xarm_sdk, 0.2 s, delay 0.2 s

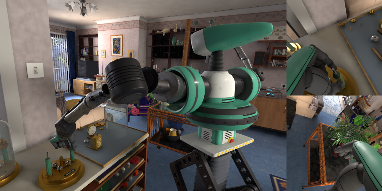R 380 -426 1332, 0 -1 -100, 100 -1 0, 96, tips 15 -12 123, 21 106 124, 4 106 125, -13 107 122, -28 104 102. L 294 602 920, 18 -30 -94, -85 -53 0, 13, tips 15 -27 124, 15 -67 125, 7 -42 70, -10 -40 62, -21 -40 56. Base. Camera -447 641 1332, 85 -48 -22, -48 -87 4
right.set_servo_cartesian([379.9, -425.9, 1332.4, -180.0, 0.7, 89.3])
right.set_gripper_position(850)
right.move_thumb(15.0, -12.1, 123.1)
right.move_index(21.1, 105.6, 124.2)
right.move_middle(4.0, 106.3, 125.3)
right.move_ring(-12.5, 106.7, 121.6)
right.move_little(-28.1, 104.4, 102.2)
left.set_servo_cartesian([294.2, 602.0, 919.9, 179.9, -20.3, -58.1])
left.set_gripper_position(111)
left.move_thumb(15.4, -27.1, 124.4)
left.move_index(14.8, -67.4, 125.1)
left.move_middle(6.9, -41.9, 70.3)
left.move_ring(-10.1, -39.9, 62.4)
left.move_little(-21.4, -39.8, 55.5)
base.move(0.0, 0.0, 0.0)

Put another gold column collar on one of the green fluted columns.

right.set_servo_cartesian([379.8, -426.2, 1332.4, -180.0, 0.7, 89.3])
right.move_thumb(14.9, -12.0, 123.1)
left.set_servo_cartesian([297.4, 592.8, 983.8, 179.9, -20.3, -58.6])
left.set_gripper_position(110)
left.move_thumb(15.3, -26.5, 124.4)
left.move_index(14.6, -67.1, 125.0)
left.move_middle(5.9, -42.6, 72.7)
left.move_ring(-10.1, -39.5, 64.8)
left.move_little(-20.9, -38.8, 59.3)
base.move(0.1, 0.2, 0.0)
